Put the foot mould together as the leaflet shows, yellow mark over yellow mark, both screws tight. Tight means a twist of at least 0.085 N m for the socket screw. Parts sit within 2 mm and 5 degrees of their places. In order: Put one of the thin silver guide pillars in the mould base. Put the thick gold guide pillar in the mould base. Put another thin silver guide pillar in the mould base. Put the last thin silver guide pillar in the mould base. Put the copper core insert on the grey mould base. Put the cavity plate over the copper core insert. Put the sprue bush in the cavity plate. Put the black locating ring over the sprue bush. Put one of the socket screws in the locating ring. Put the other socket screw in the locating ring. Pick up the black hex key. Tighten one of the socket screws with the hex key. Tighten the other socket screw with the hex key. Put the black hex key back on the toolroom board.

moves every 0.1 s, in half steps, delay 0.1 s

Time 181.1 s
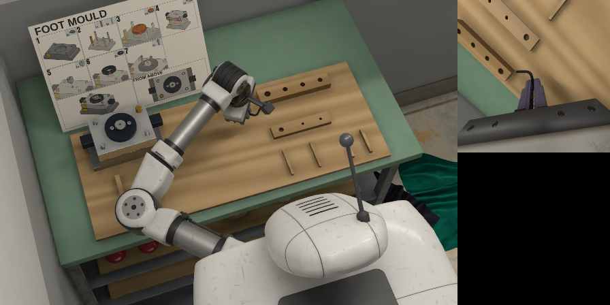C561 R515906500519596521469526409004e453872416

R502538501
R500518500
R500506500
hold
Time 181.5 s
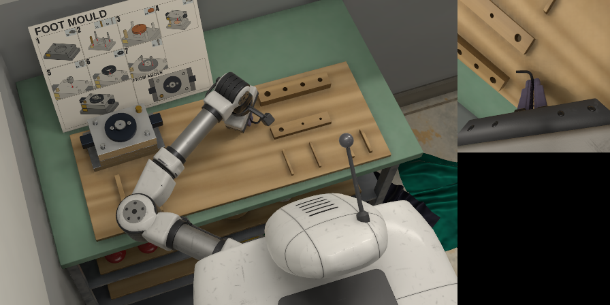C561 R516914500519595523464528411004e453876415

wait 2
R500504500
R499510502497500501500
R499514502
R499514502
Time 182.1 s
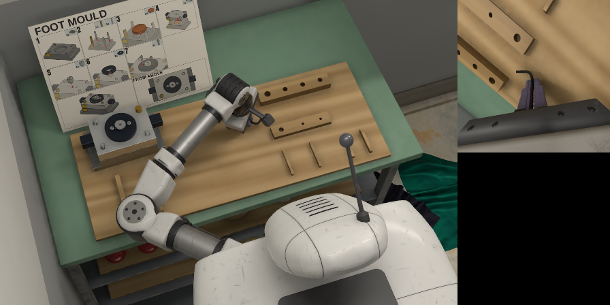C561 R516915500519596522465528411004e453876415

R500514500499502502500
R498512499
hold
hold
